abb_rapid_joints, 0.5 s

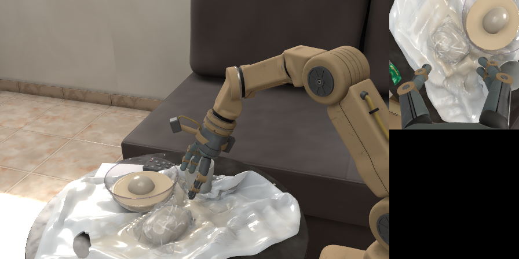R joints 30 33 85 13 59 1, 454 -130 622, 40 19 -90, 45 -89 1, 78, tips 0 -46 122, 10 46 123, -10 46 123. Torso joints 83. Camera 139 606 1164, 33 -82 -47, -93 -36 -4
MoveAbsJ [29.9,33.0,84.8,12.6,59.0,1.2], vmax, fine, tool0;
g_MoveTo 77.5;
Set_thumb [0.0,-46.3,122.4];
Set_index [9.7,45.7,123.4];
Set_middle [-9.7,45.6,123.3];
Set_torso [82.6];

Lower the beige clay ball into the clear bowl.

Stop;
